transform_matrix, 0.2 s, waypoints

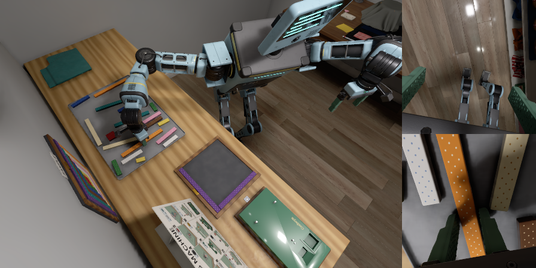R 258 -681 20, 1 1 -100, -90 -44 -1, 28. L 478 182 295, 0 0 -100, 0 -100 0, 110. Base. Camera 849 -564 948, -51 17 -85, 28 96 3
right matrix: 0.439 -0.898 0.011 0.258 -0.898 -0.439 0.006 -0.681 -0.001 -0.012 -1.000 0.020; gripper: 0.028
left matrix: 1.000 0.001 0.000 0.478 0.001 -1.000 0.000 0.182 0.000 0.000 -1.000 0.295; gripper: 0.110
base: 0.000 0.000 0.000

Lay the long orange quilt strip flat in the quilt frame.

right matrix: 0.439 -0.898 0.010 0.258 -0.898 -0.439 0.006 -0.681 -0.001 -0.012 -1.000 0.020; gripper: 0.015
